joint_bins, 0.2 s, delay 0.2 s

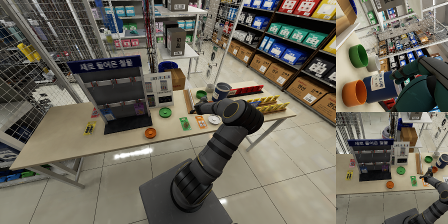R joints 81 42 45 110 34 -40 -78, 440 -415 173, 4 -58 -82, 78 -49 39, 69, tips 12 -1 105, 17 80 107, 3 81 105. Torso joints 572. Base. Camera 10 121 764, 61 -32 -73, -46 -89 0

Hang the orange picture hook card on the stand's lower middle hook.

121 136 127 113 170 109 117 218 128 128 128 128 128 128 128 128 128 128 128 128 128
